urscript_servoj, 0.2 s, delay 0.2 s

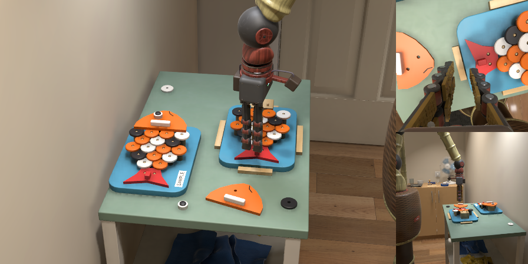R joints -44 11 42 97 -8 31 33, 401 328 876, 3 -6 -100, 31 -95 7, 24. Torso joints 244. Base. Camera -244 1333 1669, 52 -65 -55, -79 -62 -2
servoj([-0.7712, 0.1987, 0.7276, 1.6949, -0.1348, 0.5341, 0.5720])
rq_move(208)
set_torso([0.244])
set_base([0.000, 0.000, 0.0000])

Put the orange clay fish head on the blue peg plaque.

servoj([-0.8988, 0.2991, 0.7207, 1.5954, -0.0342, 0.5153, 0.7167])
set_base([0.000, 0.000, 0.0001])
